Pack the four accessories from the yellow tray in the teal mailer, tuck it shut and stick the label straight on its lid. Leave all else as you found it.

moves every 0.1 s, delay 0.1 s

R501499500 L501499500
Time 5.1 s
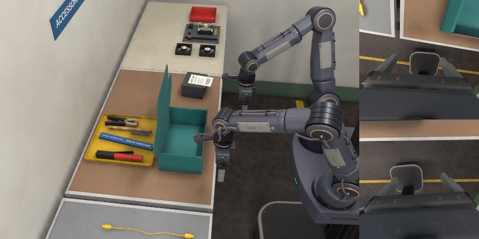C542 R564766559500600500506500600110e632673579 L533768475500600500506500600110e597679441

L506499498
L515500496500500500464
L525499493
L534499490500500500460
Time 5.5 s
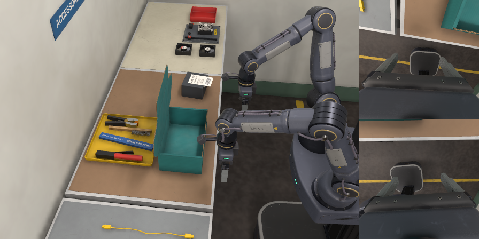C542 R564766559500600500506500600110e632673579 L539768473500600500506500600093e601677439

L538499488500500500460
L537499489500500500470
L530500491
L522500494
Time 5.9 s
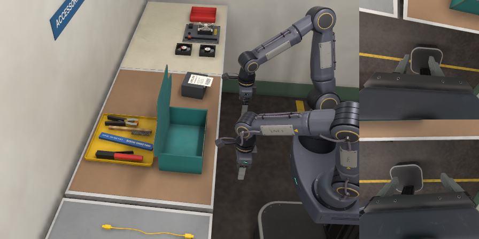C542 R564766559500600500506500600110e632673579 L554768469500600500506500600049e614673433

L512499497
L505499499
hold
hold
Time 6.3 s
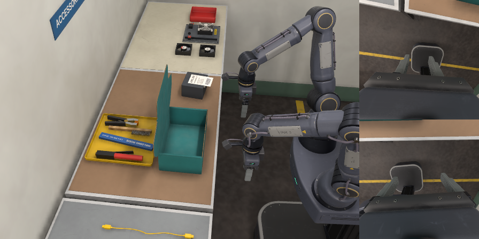C542 R564766559500600500506500600110e632673579 L557768468500600500506500600049e616672432

hold
hold
L502499499
hold
hold
L501499500
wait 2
R501498499 L501497500
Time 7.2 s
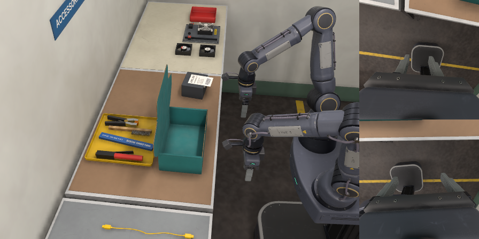C542 R564766559500600500506500600110e632673579 L557767468500600500506500600049e616672431

R501493499e499493500 L501493500e499493500
R501486500e499485500 L501486500e499485500
R501479500e499480500 L501480500e499480500
R501475500e501479500 L501475500e501479500
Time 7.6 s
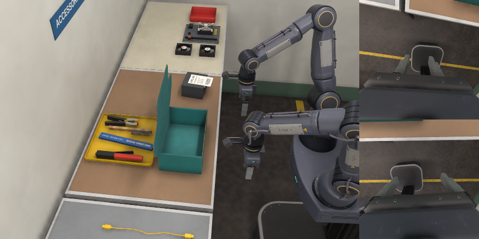C542 R564762559500600500506500600110e632667579 L557763468500600500506500600049e616667431

R501473500e502479500 L501473499e502479500
R501476500e501479500 L501476499e501479500
R501480500e499480500 L500480500e499480500
R500480500e499480500 L500480500e499480500
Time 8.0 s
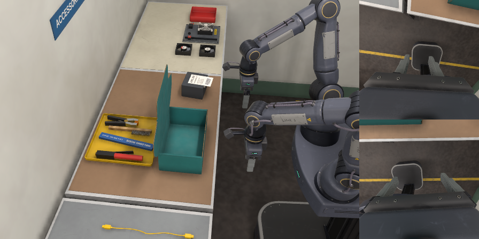C542 R564751559500600500506500600110e633658579 L557752468500600500506500600049e617658431

R501480500e499480500 L501480500e500480500
R501479499e499480500 L501479500e500480500
R501480499e499479500 L501480500e499479500
R501479500e500479500 L501479500e500479500
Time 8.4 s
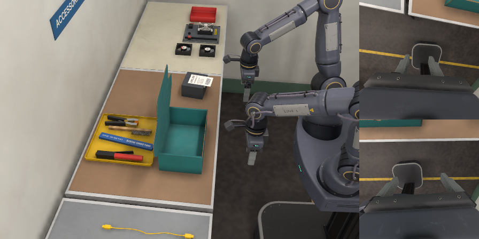C542 R564743559500600500506500600110e632649579 L557743468500600500506500600049e617649431

R501478500e500479500 L501478500e500479500
R501479500e500479500 L501479500e500479500
R501482500e498480500 L501482499e498480501
R501487500e496481500 L501487499e497481501
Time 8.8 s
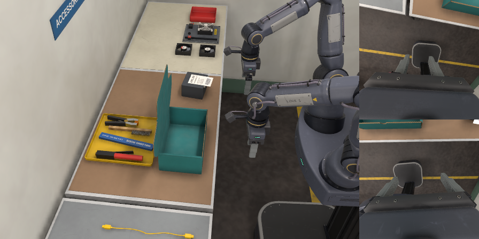C542 R564734559500600500506500600110e632640579 L557735468500600500506500600049e617640431

R501493500 L501493500
hold
hold
hold
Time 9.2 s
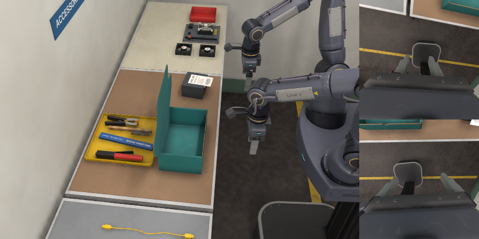C542 R564732559500600500506500600110e632638579 L557733468500600500506500600049e616637431

hold
hold
B503498497
B508493492
B515487485
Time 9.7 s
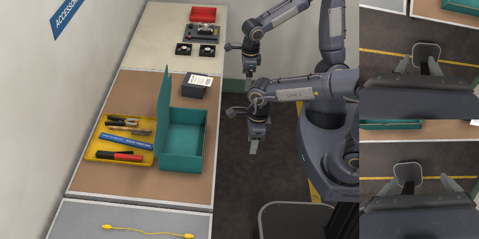C542 R564731560500600500506500600110e631638580 L556732469500600500507500600049e614637433

B521481479
B527475472
B533470466
B537467461
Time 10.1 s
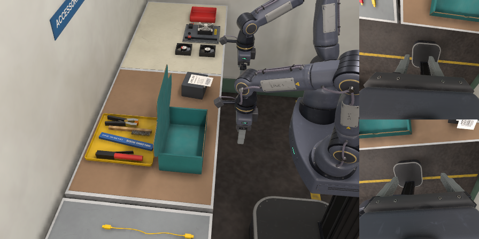C542 R559731577500600500513500599110e627638593 L545732486500600500514500599049e598637448

B542462456
B544459453
B547456451
B549454448
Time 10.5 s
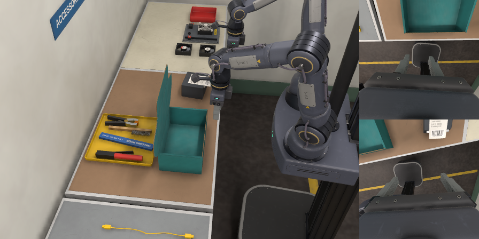C542 R553731608500600500527500596110e623638616 L527732520500600500527500596049e574637477

B551452446
B551452446
B551452447
B548455449
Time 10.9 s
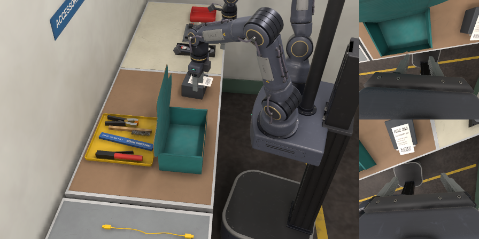C542 R552732647500600500542500591110e622638643 L512732564500600500542500591049e551637513

B547456450
B543460454
B539464459
B536467462
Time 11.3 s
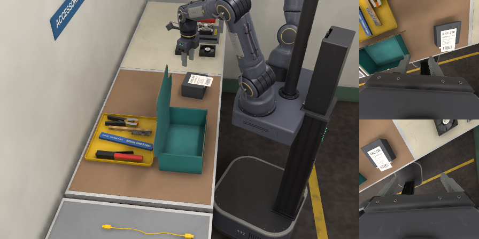C542 R557732681500600500555500584110e626638666 L505732605500600500555500583049e537637548

B530473469
B525478475
B519483481
B512489487
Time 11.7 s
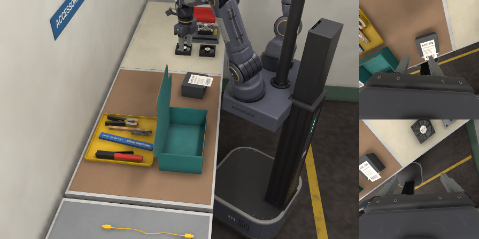C542 R562731702500600500562500578110e629638679 L504732631500600500562500578049e531637568

hold
hold
hold
hold
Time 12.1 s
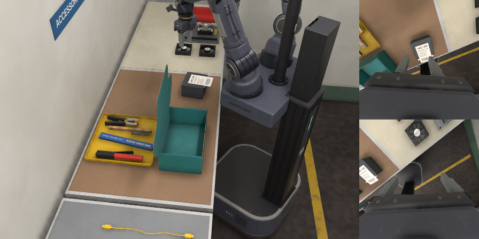C542 R563731704500600500563500577110e629638680 L504732635500600500564500577049e530637570

hold
hold
hold
hold
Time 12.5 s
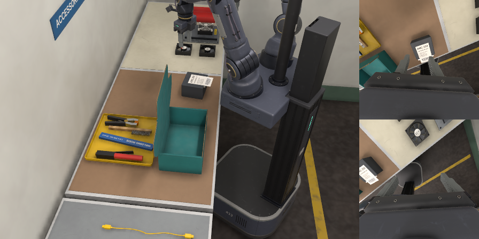C542 R563731705500600500563500577110e629638681 L503732635500600500564500577049e530637571

L494502491
L486505481500499500500
L477508470500498500500
L470510462500497500500
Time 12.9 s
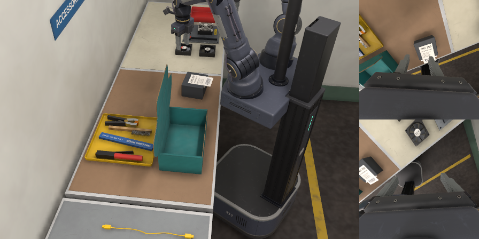C542 R563731705500600500563500577110e629638681 L497735628500600500562500578049e530637568

L467512458500496499500
L464513457501495499500
L463514457501495500500
L462515458500494500500
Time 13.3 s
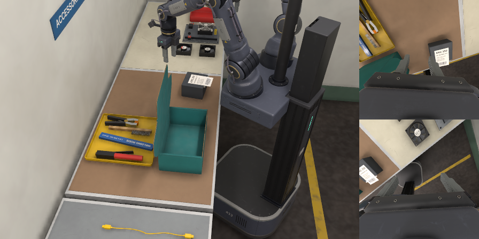C542 R563731704500600500563500577110e629638681 L481741609502600501557498582049e528639563

L462515459500494500500
L462515458500494500500
L463516457499493500500
L464516457499493501500
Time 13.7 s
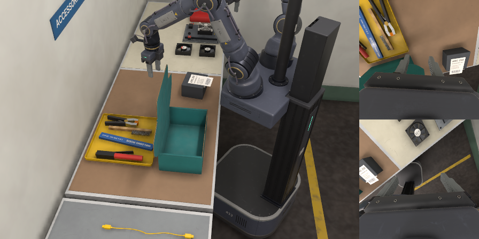C542 R563731704500600500563500577110e629638681 L465748591503600501549498587049e520642564

L465517456500493501500
L467518455500494501500
L469519452499494501500
L472519451499494502500
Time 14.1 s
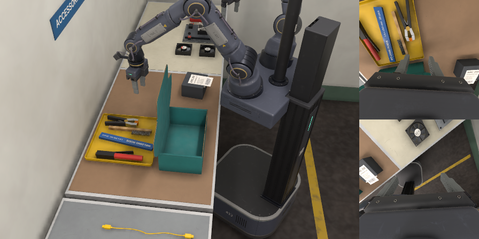C542 R563731704500600500563500577110e629638681 L449756571502600500540499592049e510649562

L476519452500495502500
L479520450500495501500
L484520452499496501500
L488519458499497501500
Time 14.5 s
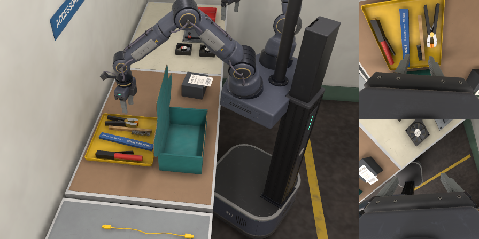C542 R563731704500600500563500577110e629638681 L440765550501600500533500594049e501658557

L492514469500498501500
L495509479
L498503490500499500500
hold
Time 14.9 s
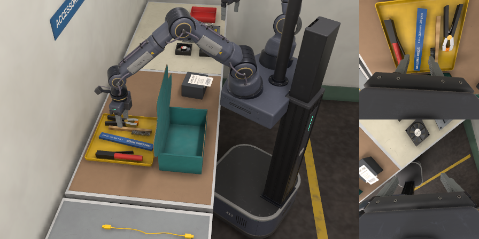C542 R563731704500600500563500577110e629638681 L437770540500600501531499595049e497663553

hold
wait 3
L502498501
hold
hold
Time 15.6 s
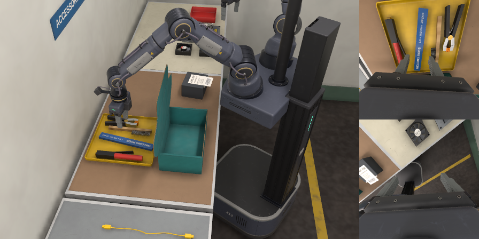C542 R563731704500600500563500577110e629638681 L437770540500600500531500595049e497663553

hold
L502511500
L502525500
L502537500
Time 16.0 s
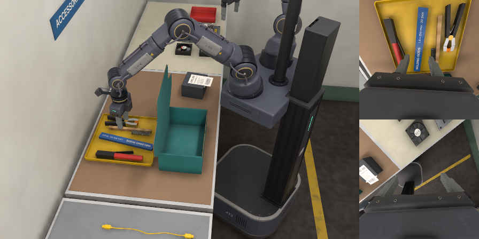C542 R563731704500600500563500577110e629638681 L437775540500600500531500595049e495666553

L502542500500501501500
L502543500
L502538501
L501529501
